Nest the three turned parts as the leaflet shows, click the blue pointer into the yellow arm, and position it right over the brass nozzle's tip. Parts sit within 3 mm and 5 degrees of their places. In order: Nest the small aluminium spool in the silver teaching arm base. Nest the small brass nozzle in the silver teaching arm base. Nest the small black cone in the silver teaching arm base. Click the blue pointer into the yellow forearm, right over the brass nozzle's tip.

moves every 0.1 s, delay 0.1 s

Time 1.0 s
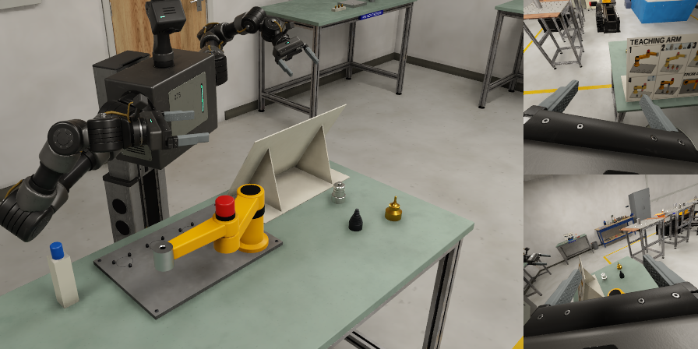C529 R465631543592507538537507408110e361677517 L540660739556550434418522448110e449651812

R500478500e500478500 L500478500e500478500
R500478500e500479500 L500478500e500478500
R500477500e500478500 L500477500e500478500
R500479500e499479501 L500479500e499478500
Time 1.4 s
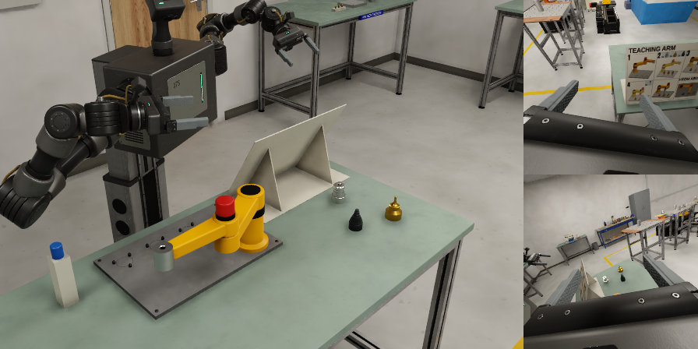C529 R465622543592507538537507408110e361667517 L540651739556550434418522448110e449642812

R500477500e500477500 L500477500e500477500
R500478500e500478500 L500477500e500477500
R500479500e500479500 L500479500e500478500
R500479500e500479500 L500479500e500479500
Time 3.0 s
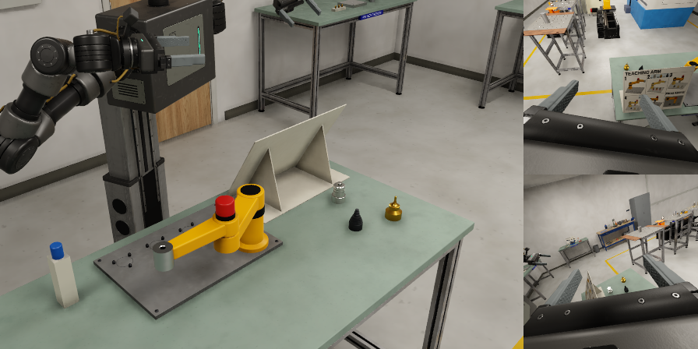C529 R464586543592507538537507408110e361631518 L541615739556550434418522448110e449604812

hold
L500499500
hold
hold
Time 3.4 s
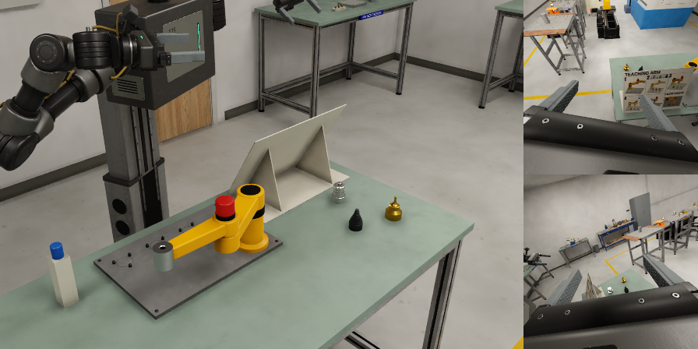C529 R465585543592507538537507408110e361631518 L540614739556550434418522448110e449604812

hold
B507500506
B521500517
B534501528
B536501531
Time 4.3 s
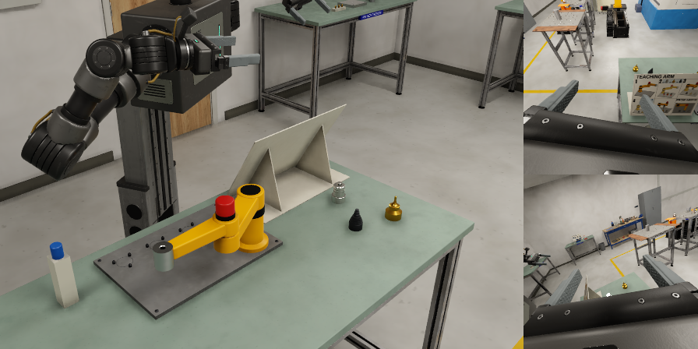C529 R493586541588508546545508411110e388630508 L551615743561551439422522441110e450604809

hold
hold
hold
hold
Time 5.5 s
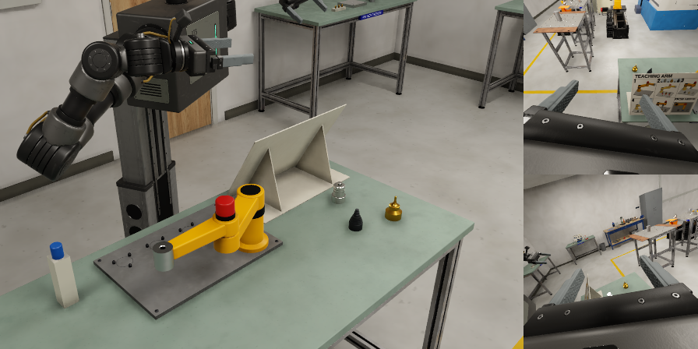C529 R490590543588507548547507412086e387634509 L548614744561550439423522441110e450604809

R518547514498492501500
R524548514498492501500
R530546516498492501500
R533542517498493502500e512479489
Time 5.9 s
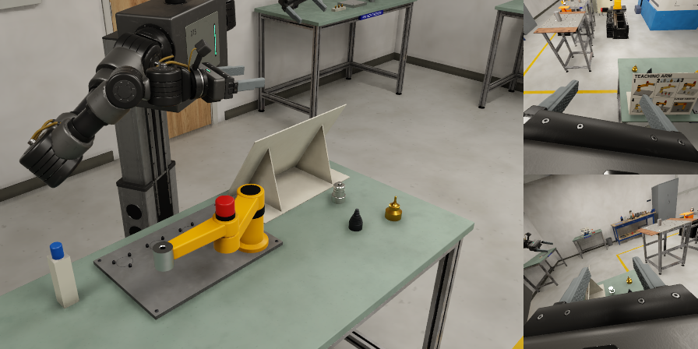C529 R499609549582509557557505418076e389636509 L547614744561550439423522441110e450604809

R529531516498494502500e512465485
R523522513498496501500
R519516510498497501500e518480490
R519515509498498501500e525503494
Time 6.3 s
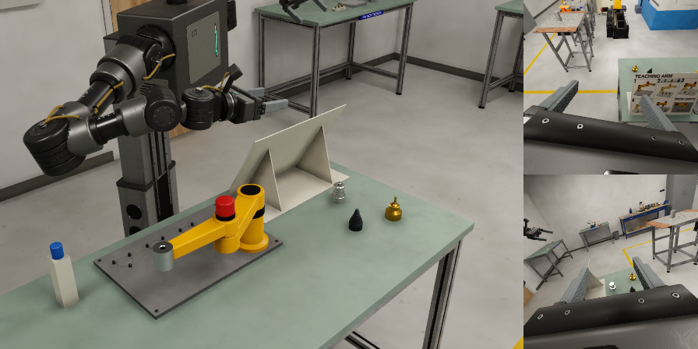C529 R510621556576513563563504423076e395624504 L547614744561550439423522441110e450604809

R525516511497497502500e540533499
R531518516497496502500e550543502
R537517520497496502500e558538505
R541519525496496503500
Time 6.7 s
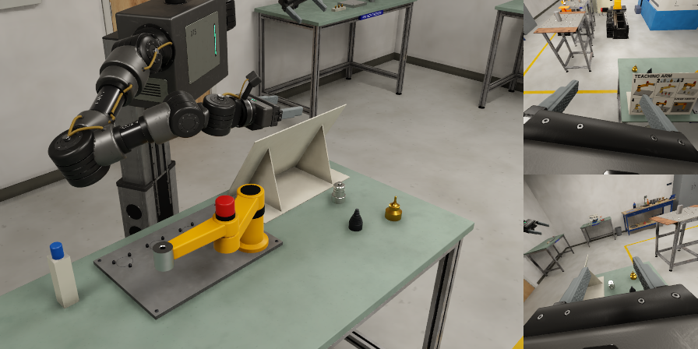C529 R519627560573516566566503425076e408635504 L547614744561550439423522441110e450604809

R542518529494495504500
R542518532494495504500
R543518533494496504500
R542520533493497505500
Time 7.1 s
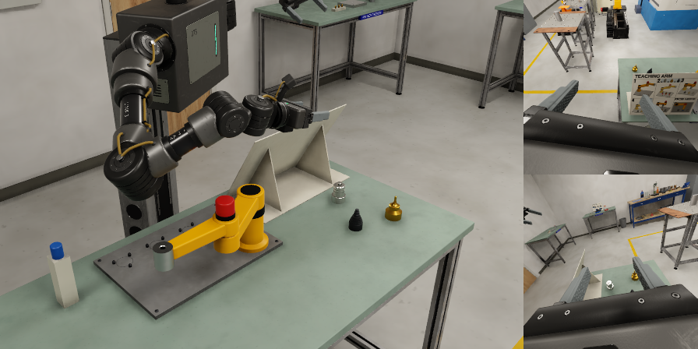C529 R536635572568524570572501430076e434644508 L547614744561550439423522441110e450604809

R540522534493497505500
R537525534493498505500
R534528536492498506500
R531530536492498506500
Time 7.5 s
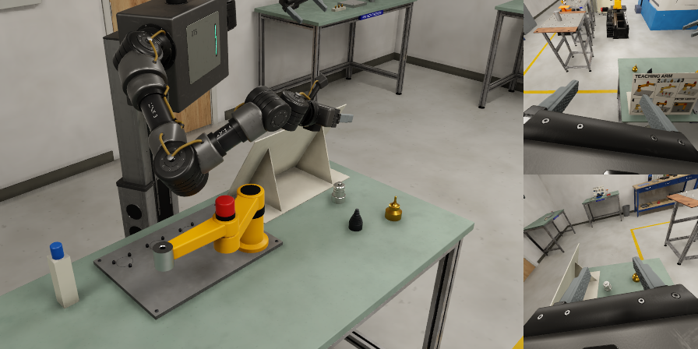C529 R554645588561536570575499434076e463646519 L547614744561550439423522441110e450604809

R528533536492499506500
R524537535492500506500
R520541535491500507500
R516544534491500507500
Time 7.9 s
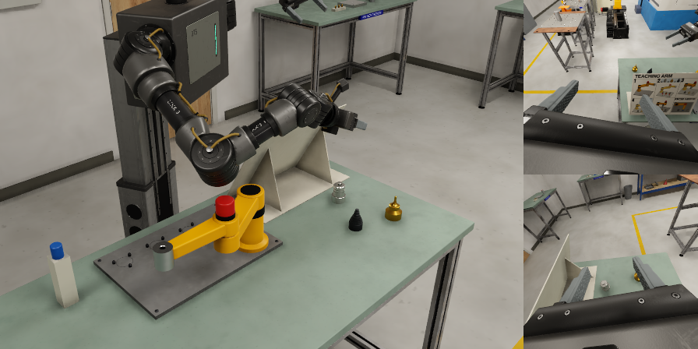C529 R564657602556548567577498436076e475647528 L547614744561550439423522441110e450604809

R512546533490500508500
R507549531490501508500
R502550529490501508500
R496552526490501509500
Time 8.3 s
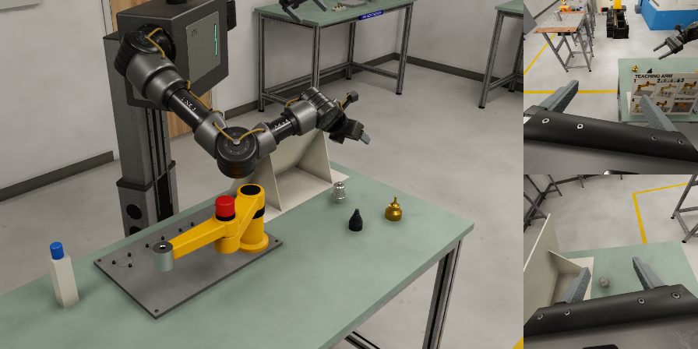C529 R570679617549564559578498437076e488650543 L547614744561550439423522441110e450604809

R492551523490502510500
R488552520489502510500e510513529
R485550517489502509500
R485542513491502508500
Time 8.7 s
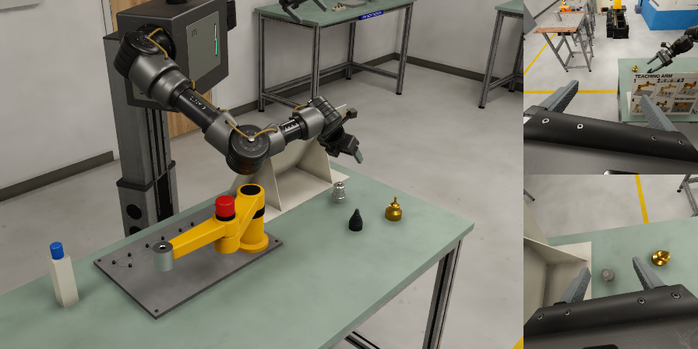C529 R567698625542577549577499436076e492653552 L547614744561550439423522441110e450604809

R486534509493502507500
R490522505495501505500
R493513503497500503500
R497505501
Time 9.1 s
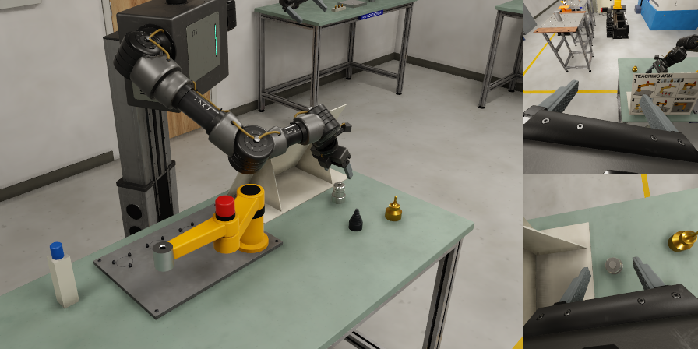C529 R562712630535585540576500435076e493657560 L547614744561550439423522441110e450604809

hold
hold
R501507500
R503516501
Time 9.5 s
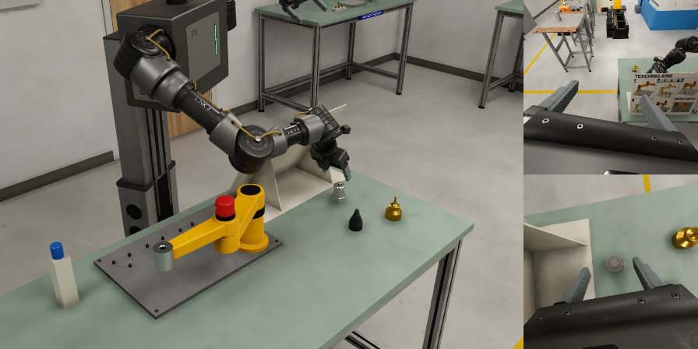C529 R561714630534586539576500435076e493657561 L547614744561550439423522441110e450604809

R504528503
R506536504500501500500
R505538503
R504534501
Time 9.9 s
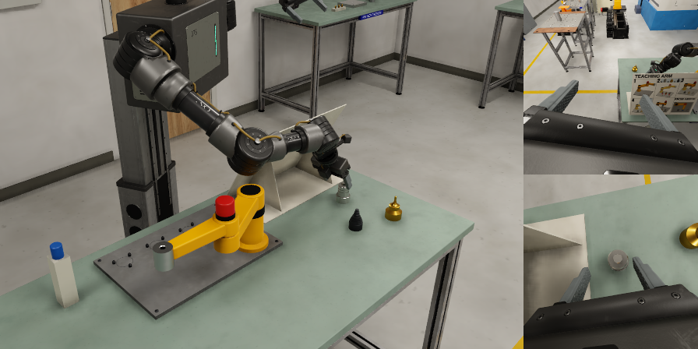C529 R563724631534586539576500434076e492660564 L547614744561550439423522441110e450604809

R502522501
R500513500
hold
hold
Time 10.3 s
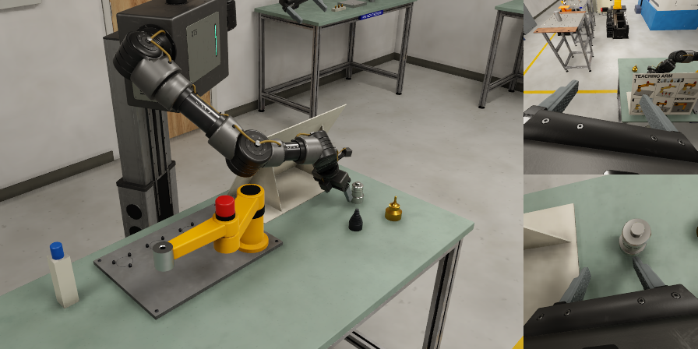C529 R564734632534586539575500434076e491663568 L547614744561550439423522441110e450604809

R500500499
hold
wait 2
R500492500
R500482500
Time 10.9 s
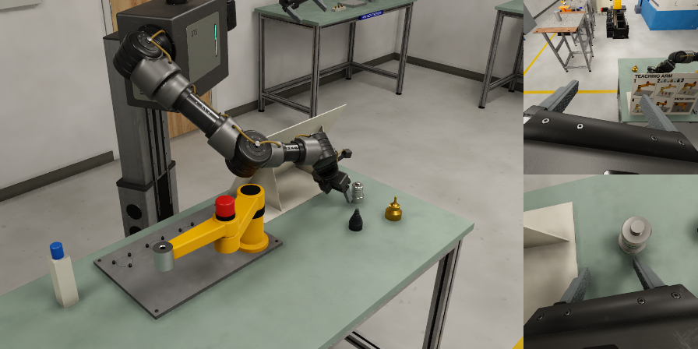C529 R564735631534586539575500434076e491664568 L547614744561550439423522441110e450604809

R501466499501501500500
R503457498501502500500
R511454496501506499500e508485495
R519460496501510499500
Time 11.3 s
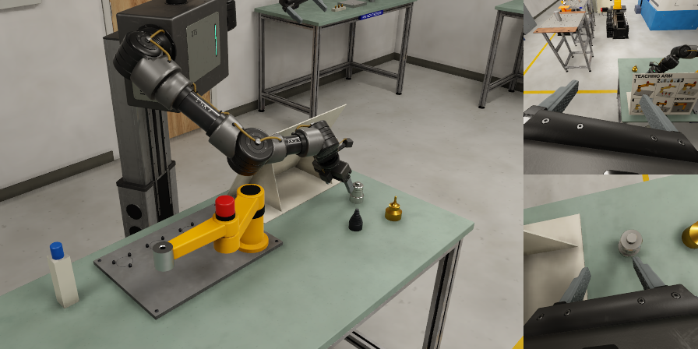C529 R564723631535585539574500433076e493660564 L547614744561550438423522441110e450604809

R525476497501514499500
R527491498501515499500
R520502499501511499500
R512505499500507500500
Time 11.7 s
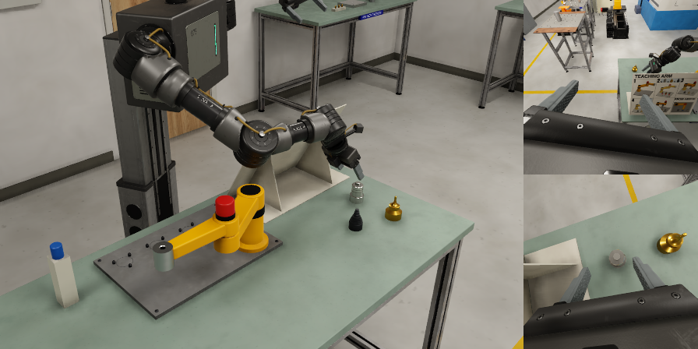C529 R573712630542584533561500421076e497655566 L547614744561550439423522441110e450604809

R505505499
hold
hold
hold
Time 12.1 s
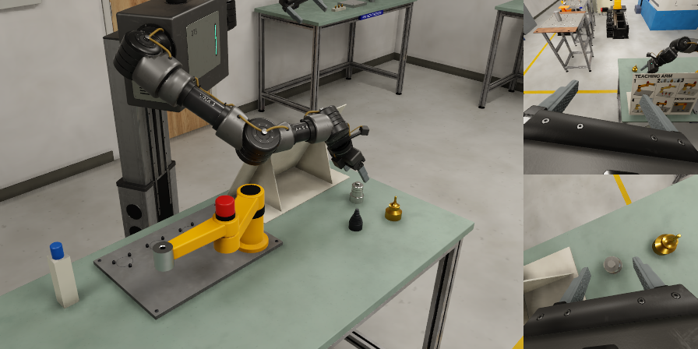C529 R577713629544584530556500417076e497655569 L547614744561550439423522441110e450604809

hold
R501507501
R502516501
R504529503500500499500
R505537504
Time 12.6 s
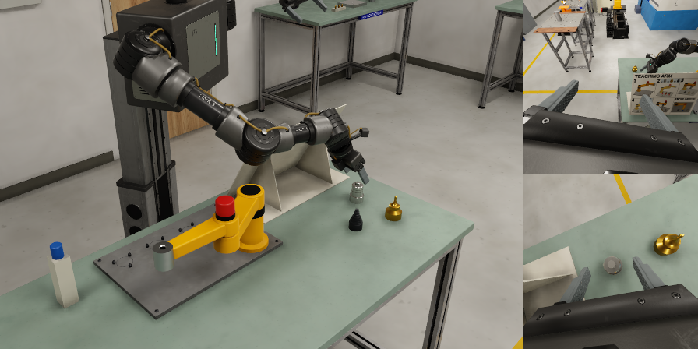C529 R577716630544584531556500417076e497656570 L547614744561550439423522441110e450604809

R505539504
R504533503
R502523501
R500513500
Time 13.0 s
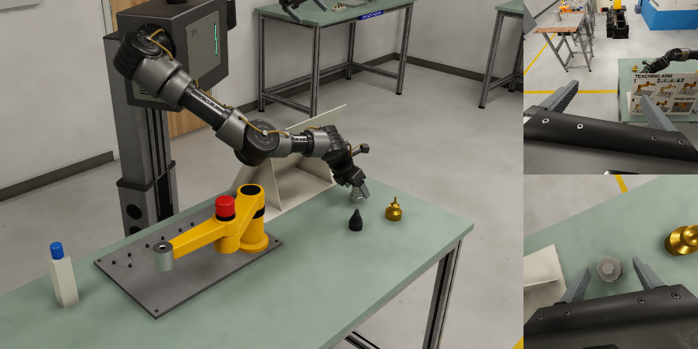C529 R579732632545584531556500417076e496660577 L547614744561550439423522441110e450604809

R500505499
hold
R500500500
hold
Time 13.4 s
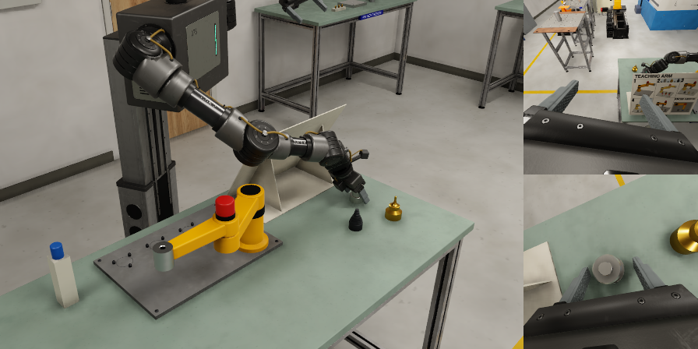C529 R579735631545584530556500417076e496661578 L547614744561550439423522441110e450604809

R500500500500500500460
R500500500500500500460
R500500499500500500460
R500500499500500500467
hold
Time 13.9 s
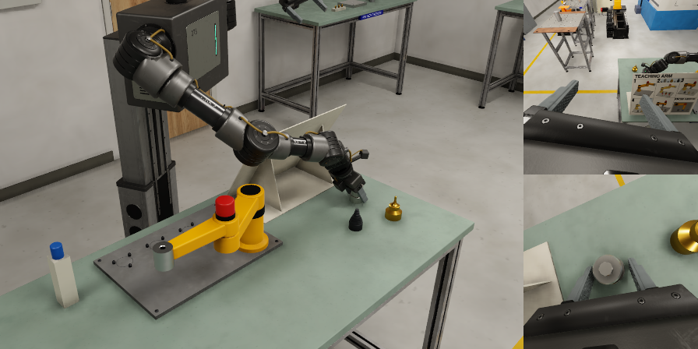C529 R579735632545584530556500417053e496661578 L547614744561550438423522441110e450604809

hold
R500499500
R499494500
R499487500
R497474498500502500500
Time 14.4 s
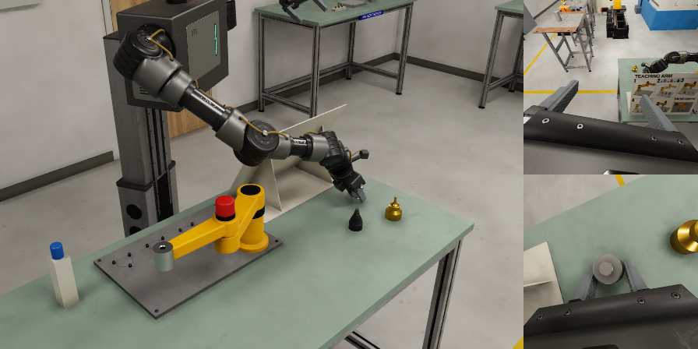C529 R579734631545584530556500417045e496661578 L547614744561550439423522441110e450604809

R493463497500505500500
R488454494500507500500e495499479
R483450492501509500500e495499480
R480447489500510500500
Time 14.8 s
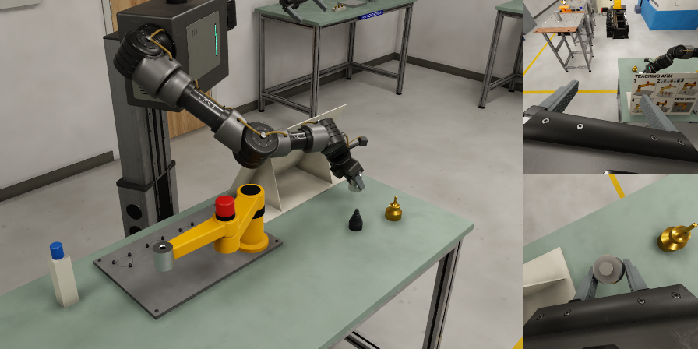C529 R576718630547584527550500413045e495659568 L547614744561550438423522441110e450604809

R479447488500510500500
R478449487500510501500e507483488
R477449485500510501500e514467483
R475449484500510501500e519448476
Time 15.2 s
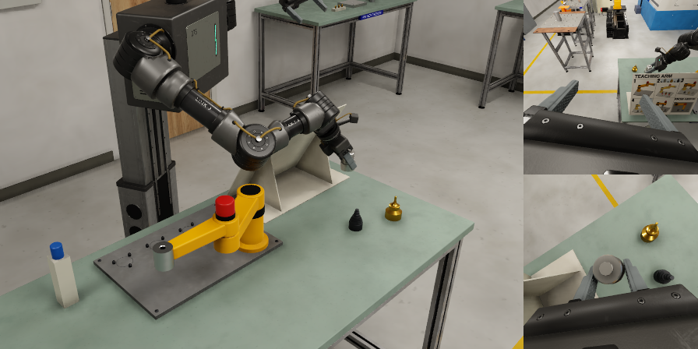C529 R567697625551584520537500407045e497652562 L547614744561550438423522441110e450604809

R472451483500509501500e520429471
R468454483500509501500e518415473
R465458484499508501500e513413478
R465466486499507502500e507423487
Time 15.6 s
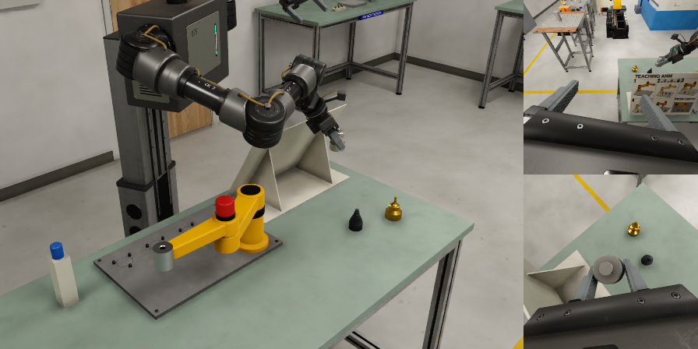C529 R557679619553583515526500404045e502630553 L547614744561550438423522441110e450604809

R467473489500506502500e503438494 Le501500500
R476483493500505501500e501457499
R485490495e501474502
R493497498500501501500e500486501
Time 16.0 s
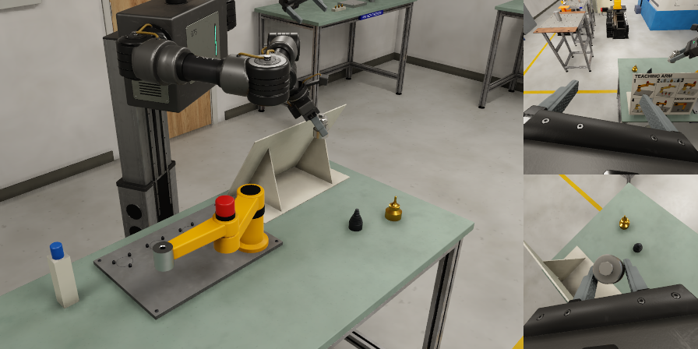C529 R544668615554584510517500401045e504603549 L547614744561550438423522441110e450604809

Re500496500
hold
hold
R499499500
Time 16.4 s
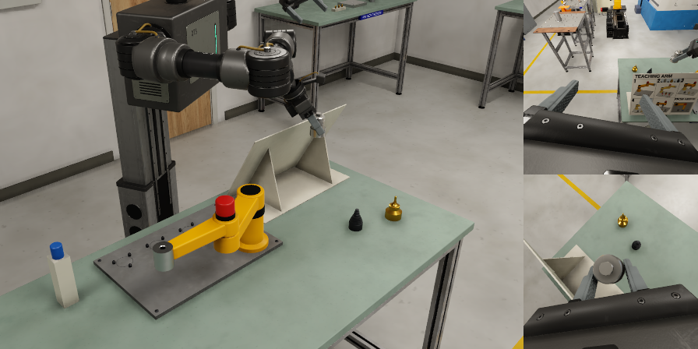C529 R543667614553584509517500401045e504602549 L547614744561550438423522441110e450604809

B500500495
B499500487
B498500477
R499500498 L500500498 B497500468
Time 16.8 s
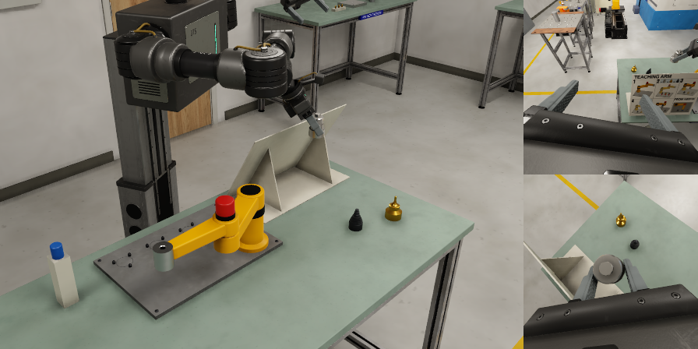C529 R541667612553584508515500401045e502602548 L549614742560550437421522442110e452604809

B496500459
R499499498 L500499498 B495500450
R499499499500501500500 B494500442
B493500436
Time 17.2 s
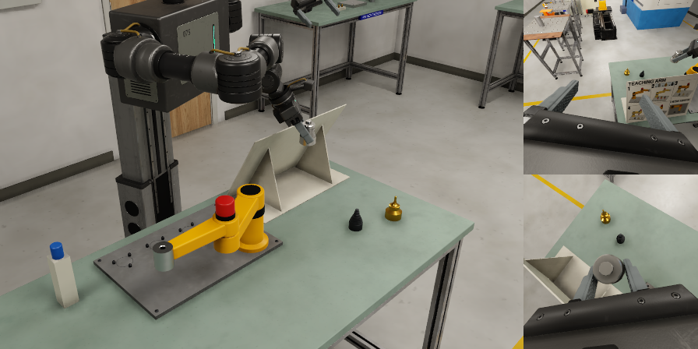C529 R531667596554584500500500400045e482602538 L558614724550550429414522455110e473604804

L499500499 B493500429
L499500499 B492500424
R499499499 B492501419
B491501416
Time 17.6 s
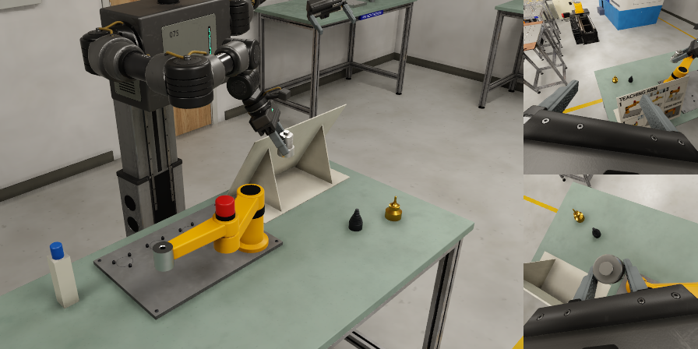C529 R515667579553584490481500402045e461602532 L565614700536550421407522471110e492604796

B491501414
R499499500 B491501413
B491501413
B491501414
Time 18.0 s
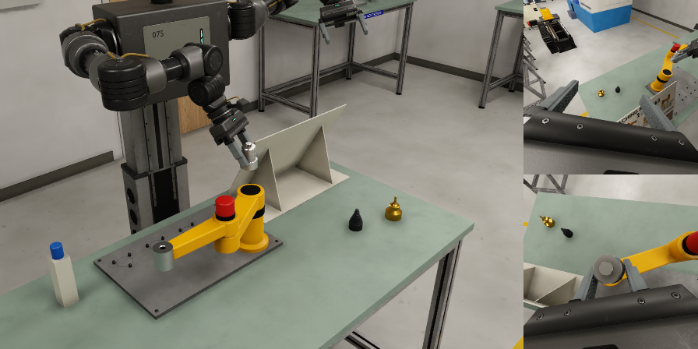C529 R489667562549584477458500409045e425602529 L567614666516550415403522495110e520604778

B492501417
B492501419
B492501425
B493500430
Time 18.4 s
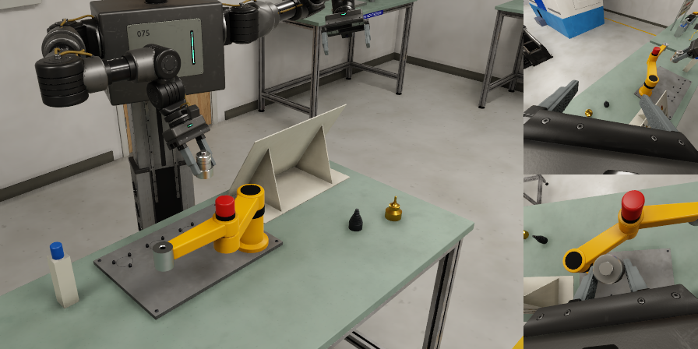C529 R458667550542584466436500423045e384602538 L560614631493550414405522520110e546604748

B494500436
R501499501 B494500443
B494500451
B496500460
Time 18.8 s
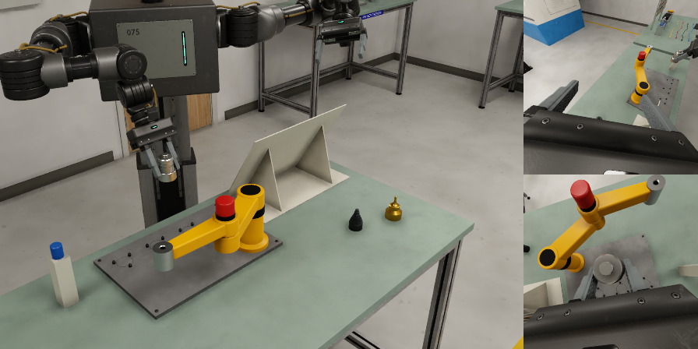C529 R437667548535584459424500435045e362602548 L551614611479550416409522536110e557604728

L501500502 B497500469
B498500478
R501499500 L501500501 B498500487
R502499501
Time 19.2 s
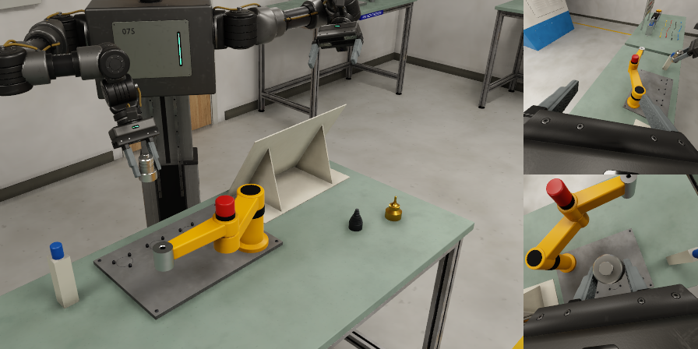C529 R429667548532584457419500441045e354602552 L547614603473550417412522542110e560604720

L501500502
hold
hold
hold
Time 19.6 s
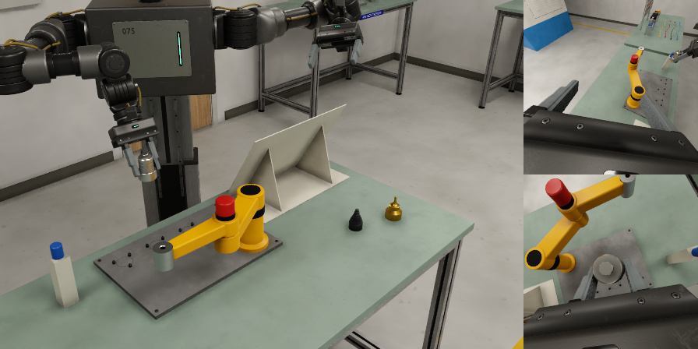C529 R429667548532584457419500441045e353602553 L547614603473550417412522542110e560604719

hold
R498506500500499500500e497499500
R497514500500497500500e493499500
R494526501499495499500e487505499
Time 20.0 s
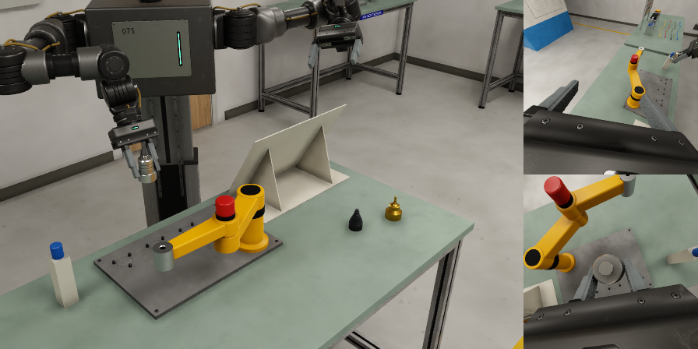C529 R428669548532584457420500440045e353602553 L547614603473550417412522542110e560604719

R491535502499494499500e481518500
R487543505499495499500e479533502
R485547508
R484549511
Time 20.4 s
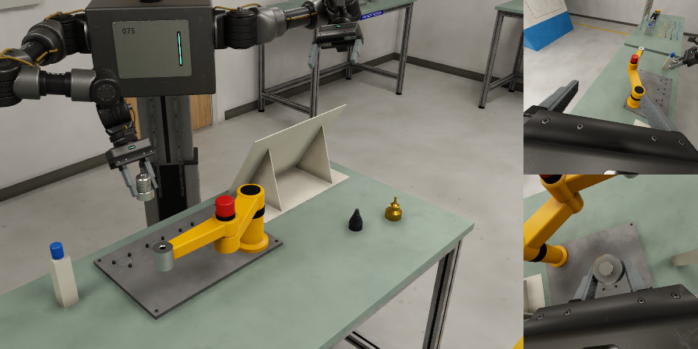C529 R425684549536583458424500435045e347608553 L547614603473550417412522542110e560604719

R484548513500502500500e483551510
R484547515500505500500
R484546514500508500500
R485541512501509500500
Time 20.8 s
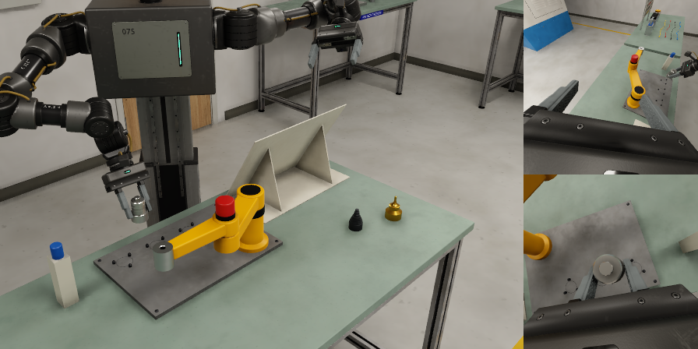C529 R418704554534584457421500438045e340628557 L547614603473550418412522542110e560604719

R487533509501509500500
R491523506501507500500
R494514504500504501500
R497505502500502501500
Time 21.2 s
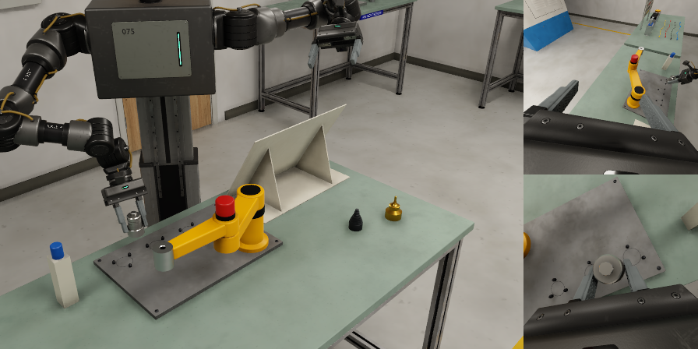C529 R413717557528584454415500448045e338641561 L547614603473550418412522542110e560604719

R499501501500501500500
R500499500
hold
hold
R498502497
